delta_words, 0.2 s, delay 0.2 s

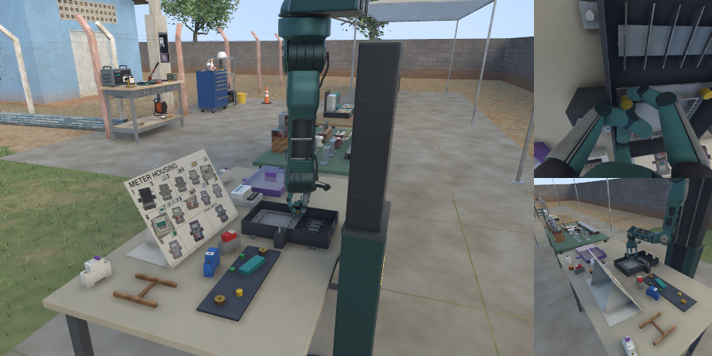R 125 610 1292, -12 99 -10, -76 -16 -64, 24, tips 0 29 106, 13 7 150, -15 9 150. Base. Camera 646, 0 34 94, 100 0 0

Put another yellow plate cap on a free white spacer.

R right 0 open 17t500500499i511507497m489507497 B500500500
